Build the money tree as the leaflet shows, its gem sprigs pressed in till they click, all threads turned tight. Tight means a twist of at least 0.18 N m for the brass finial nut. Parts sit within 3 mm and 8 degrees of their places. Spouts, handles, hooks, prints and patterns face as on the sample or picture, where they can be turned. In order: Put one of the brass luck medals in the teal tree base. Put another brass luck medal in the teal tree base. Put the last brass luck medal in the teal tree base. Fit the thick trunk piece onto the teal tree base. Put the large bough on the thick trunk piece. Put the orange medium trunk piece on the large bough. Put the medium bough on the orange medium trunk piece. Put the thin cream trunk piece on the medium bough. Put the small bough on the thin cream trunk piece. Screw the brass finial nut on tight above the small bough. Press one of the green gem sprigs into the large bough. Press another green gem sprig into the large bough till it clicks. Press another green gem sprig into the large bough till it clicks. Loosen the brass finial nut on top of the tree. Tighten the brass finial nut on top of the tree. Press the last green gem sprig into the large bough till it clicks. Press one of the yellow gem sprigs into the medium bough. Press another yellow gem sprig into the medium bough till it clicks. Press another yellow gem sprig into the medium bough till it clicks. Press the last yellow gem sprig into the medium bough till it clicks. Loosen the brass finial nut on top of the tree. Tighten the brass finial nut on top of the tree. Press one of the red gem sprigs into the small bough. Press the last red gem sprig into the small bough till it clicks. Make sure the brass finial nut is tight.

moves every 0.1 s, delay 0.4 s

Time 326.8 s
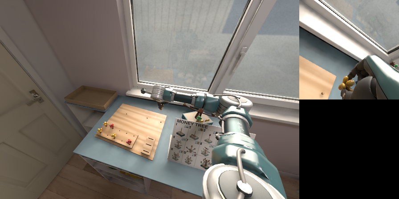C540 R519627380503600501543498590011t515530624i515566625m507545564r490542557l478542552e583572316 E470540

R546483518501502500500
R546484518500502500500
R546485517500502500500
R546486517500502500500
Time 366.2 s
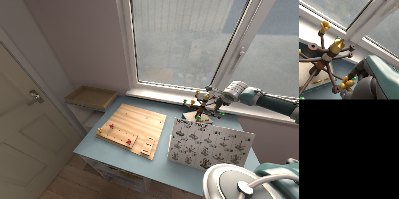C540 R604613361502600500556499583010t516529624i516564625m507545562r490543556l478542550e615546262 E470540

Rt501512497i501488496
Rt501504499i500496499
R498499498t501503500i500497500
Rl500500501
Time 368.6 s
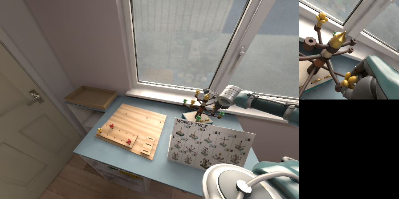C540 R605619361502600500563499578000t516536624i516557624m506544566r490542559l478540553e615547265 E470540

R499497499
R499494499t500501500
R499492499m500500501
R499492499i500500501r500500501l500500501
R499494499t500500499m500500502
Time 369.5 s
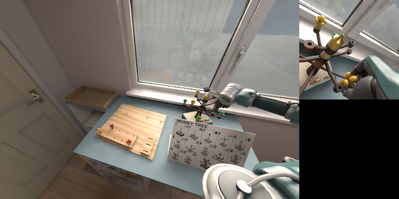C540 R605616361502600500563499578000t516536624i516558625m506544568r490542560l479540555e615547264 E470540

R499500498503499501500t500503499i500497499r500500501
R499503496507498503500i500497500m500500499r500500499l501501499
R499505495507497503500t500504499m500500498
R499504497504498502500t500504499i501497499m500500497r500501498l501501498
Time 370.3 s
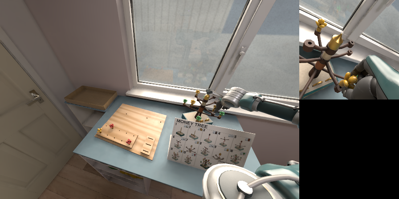C540 R605618360499600508561495579000t515536624i516558625m506544570r490541562l479540556e615546261 E470540

R499504499t500502500
Rt500501500i500500501m500500501r499500501l500500501
Ri500501500m500500502
Rt500499500r500499502
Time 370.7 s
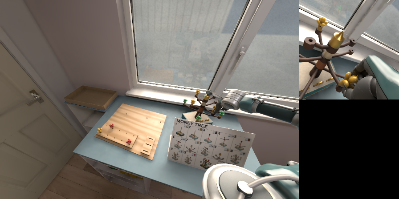C540 R605620360498600508561495579000t515536624i516557625m506544568r490541560l479540555e615546260 E470540

Rm500500502l500499501
Rm500500501
R498498499t500501500i500500501m500500499r500501499l500500499
R498497499t500499500i500501501l500501499
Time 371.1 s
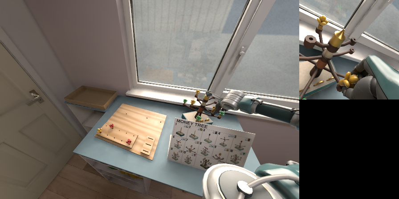C540 R605621360498600508561495579000t515537624i516558625m507544569r490541561l478540556e615546261 E470540

R499497499i499502500
R499494500499500499500t500497500i499503500
R498490500498500499500t500497500i499504500
R497487501497500499500t500491500i499509500m500500502r500499502l500500501e500502503
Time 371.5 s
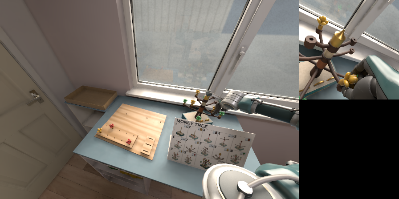C540 R604621360498600508561495579000t515536624i516558625m507544570r490541562l478539556e615546261 E470540

R497483501497500499500t500489500i500510500m500499503r500499503l500500502e500503503
R497484501496500499500m500499503r500499503
R497487500496500499500m500500502l500500502
R498492500m500500502r500500502
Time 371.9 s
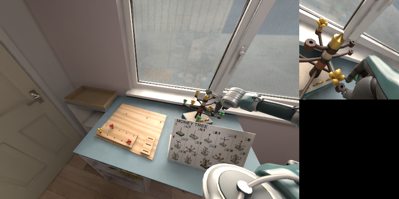C540 R604618360499600506561496580005t515533624i516561625m507544569r490542561l478540555e615546261 E470540

Ri499501500
R499499499m500500502l501499502
hold
Rl501499501
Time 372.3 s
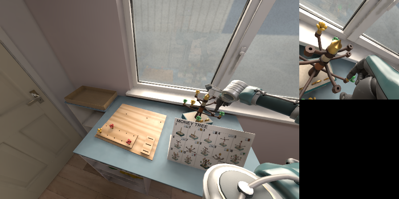C540 R604612361500600501560499580019t515523624i516570625m507543572r490540564l478540558e615547262 E470540

hold
R499500499500499500500t500505500i500495500
R499502499500495500500t500510500i501490500
R499504499500493500500t501509498i502490498m500500499r500500499l500500499
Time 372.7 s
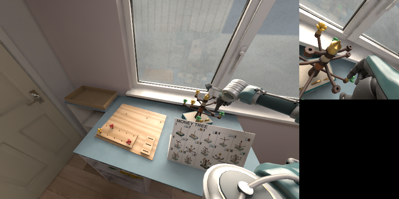C540 R604611361500600501560499580020t515522624i515571625m507543574r490540566l479539559e615547262 E470540

R499504499500494500500t500499500i500499500m499500500r499500500l500500501
R499504499500496500500t500501501i500498501l500500501
R499505499500498500500t500499501i499500501r500500501l500500501
R499505500500499500500t500503500i500497500
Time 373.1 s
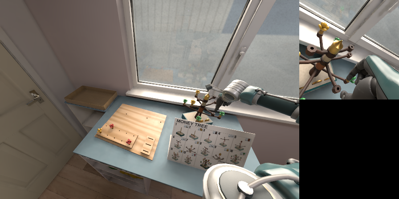C540 R604612361500600501557499582011t515529624i515565625m507543574r490540566l479539560e615546262 E470540

R499505500t501508498i501491497r501500500l500500499
R499506499t502520493i504479492m500500497r500500497l501500497
R499505499t499500500i500499500m500501500r500500499l501500500
R499503499t500506498i500495498m500500499r500500499l500500499
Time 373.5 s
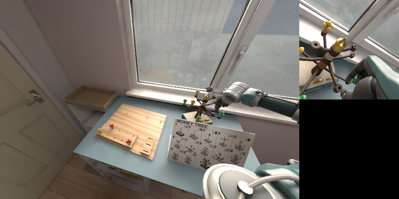C540 R604614361500600500552499585008t515530624i516562626m506543574r490540566l479539560e615546261 E470540

R499501499t499493503i497510503m500500502r500500502l500500501
hold
hold
hold
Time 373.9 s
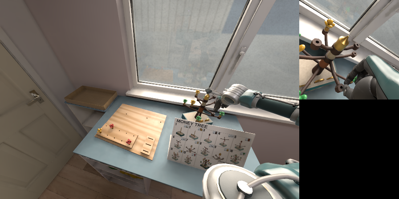C540 R604617361500600500552500585000t516538622i518553623m506544573r490540565l479539559e615546262 E470540

B499499499
B497495498
B493490495
B488485492
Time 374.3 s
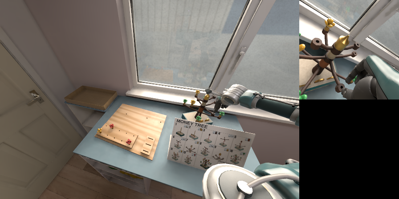C540 R604617361500600500552500585003t515534624i516560625m506543574r490540566l479539559e615546262 E470540

B484480488
B481475486
B478471484
B475468482
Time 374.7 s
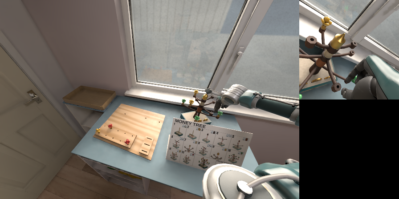C540 R604617361500600500552499585004t515533624i516560625m506543575r490540566l479539559e615546262 E470540

B473465480
R499499498 B471462479
B469460478
B467459477
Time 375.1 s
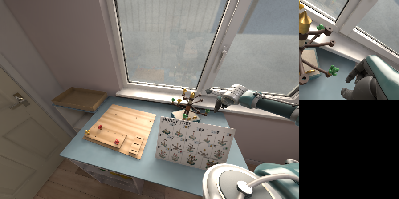C540 R604617361500600500552500585004t515533624i516560625m506543575r490540566l479539559e613546263 E470540

B466458476
B466457475
B466457475
B467458476
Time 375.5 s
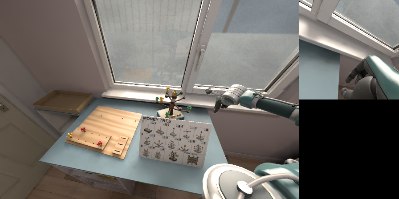C540 R604617361500600500552500585004t515533624i516560625m506543575r490540566l479539559e612546263 E470540

B468459477
B470461478
B472463480
B474467482
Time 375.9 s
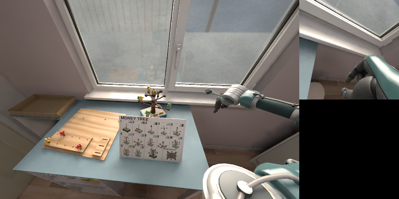C540 R604617361500600500552500585004t515533624i516560625m506543575r490540566l479539559e612546263 E470540

B477470483
B480474485
B484478488
B487483491
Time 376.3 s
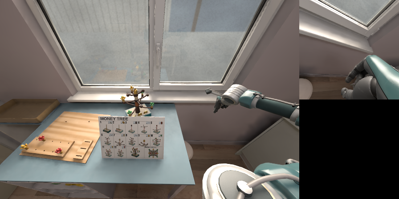C540 R603617361500600500552500585004t515533624i516560625m506543575r490540566l479539559e615546262 E470540

B491488493
B494493496
hold
hold
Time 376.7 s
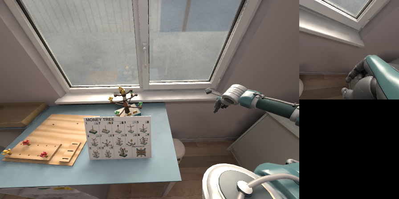C540 R603617361500600501552499585004t515533624i516560625m506543575r490540566l479539559e614546262 E470540

hold
hold
hold
hold
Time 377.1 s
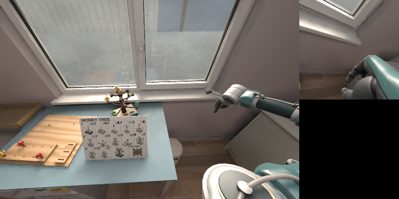C540 R603617361500600501552499585004t515533624i516560625m506543575r490540566l479539559e615546262 E470540

hold
hold
R491502500500494499500t500499500i500502500
R483504501499487498500t500493500i499507500
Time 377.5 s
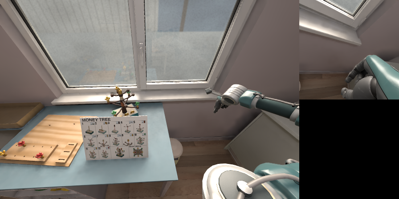C540 R604617361500600500552500585004t515533624i516560625m506543575r490540566l479539559e615546262 E470540

R478506502499484498500t500488500i499512500
R477506503500482497500t500488500i499512500
R476507503500481497500
R476507502500482497500t500497500i500503500
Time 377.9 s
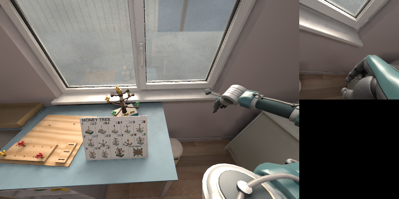C540 R601618361501600500547499588005t515532624i516561625m506543575r490540566l479539559e615546262 E470540

R476506501500482498500
R476506501500481498500
R476507502500481497500
R476507502501482497500
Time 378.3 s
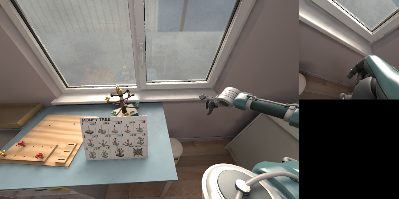C540 R592621363506600501521498598023t515520624i515574625m506543574r490540566l479539559e615546264 E470540

R477506502501482498500
R477506501501482498500
R477506501501482498500e498507510
R477507501501482497500
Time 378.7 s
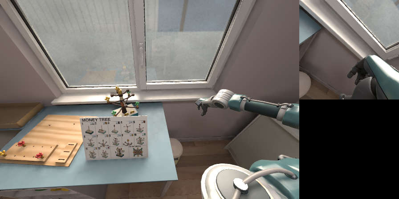C540 R582624364510599503493498600024t515520625i515574625m506543574r490540566l479539559e614547268 E470540

R476507501502482498500
R476507500502482498500
R477506501502481498500
R477507501502481498500
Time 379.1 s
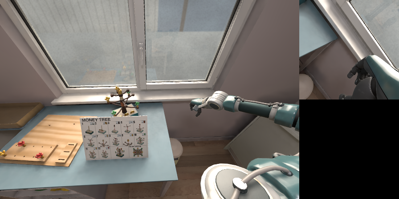C540 R574626365512599507469497595024t515520625i515574625m506543574r490540566l479539559e614548271 E470540

R477507501502482499500
R477507500502482499500
R477506500502482498500
R477506501503482498500
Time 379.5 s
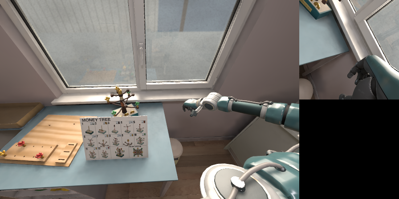C540 R563630366512598514441496581024t515520625i515574625m506543574r490540566l479539559e612550276 E470540

R478506500503482499500
R479507500502482499500
R478506500502482500500
R477506500503482500500
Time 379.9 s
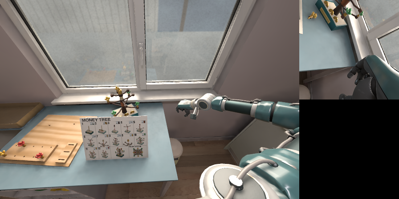C540 R554632367511598519424495565024t515520625i515574625m506543574r490540566l479539559e610552282 E470540

R478506500503482499500
R478507500503482499500
R476507500503481500500
R476507501503481501500
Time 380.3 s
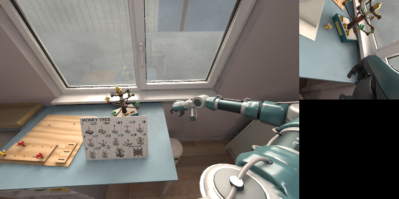C540 R545635368506597525409494542024t515520625i515574625m506543574r490540566l479539559e608556287 E470540

R475508501503482501500
R475508500503482500500
R474508500503481500500
R473509500503481501500
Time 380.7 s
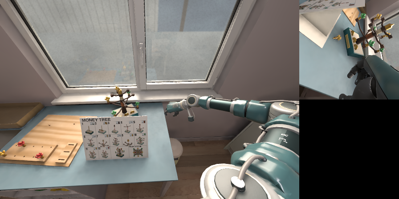C540 R534639370497595531401493511024t515520625i515574625m506543574r490540566l479539559e605561294 E470540

R472510500503482502500
R471511500503482502500
R469512500503482501500e476515521
R467513500502482501500e472515522
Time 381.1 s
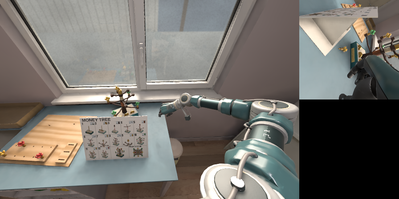C540 R523643371487594533402493483024t515520625i515574625m506543574r490540566l479539559e599566301 E470540

R463514500502483502500
R461517498502485502500
R460518496502488501500
R460518495502492501500
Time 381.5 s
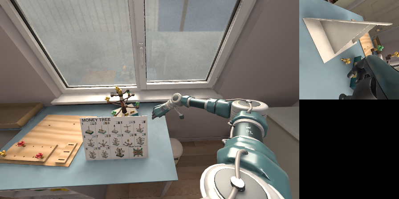C540 R509648371476592532410492457024t515520625i515574625m506543574r490540566l479539559e590573310 E470540

R460519495501495501500e469515512
R460518495501497501500
R461515495501497500500
R463513495501498500500
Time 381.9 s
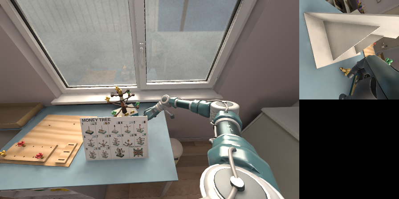C540 R492656371468590528421491439024t515520625i515574625m506543574r490540566l479539559e577581318 E470540

R466510496501499500500
R469507496501499500500
R473505497e476505504
R477503498e479503504
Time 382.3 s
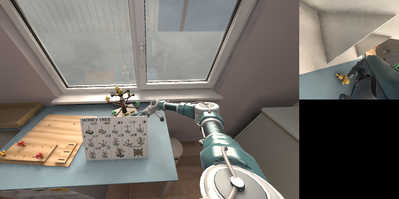C540 R475663369466590527425491435024t515520625i515574625m506543574r490540566l479539559e563587323 E470540

R486501498
hold
hold
hold
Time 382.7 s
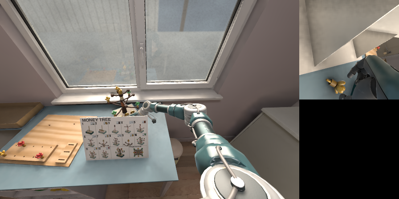C540 R462667369465590527425491434024t515520625i515574625m506543574r490540566l479539559e552591325 E470540

hold
hold
hold
R500499498
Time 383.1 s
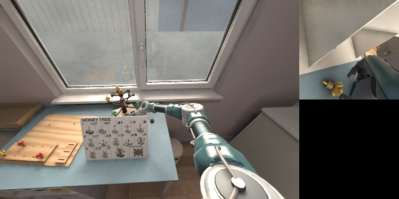C540 R460667369465590528425491434024t515520625i515574625m506543574r490540566l479539559e550591325 E470540

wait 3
R505501499501497500500
R509504500502495500500
R507508500502496500500
R503511499
R501512498
R500510498
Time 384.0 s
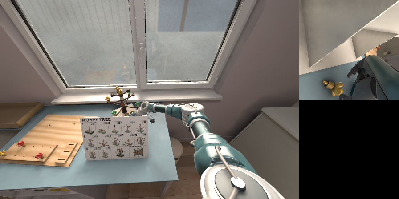C540 R461667368465589527427492433024t515520625i515574625m506543574r490540566l479539559e550592325 E470540

R500505499
hold
hold
hold
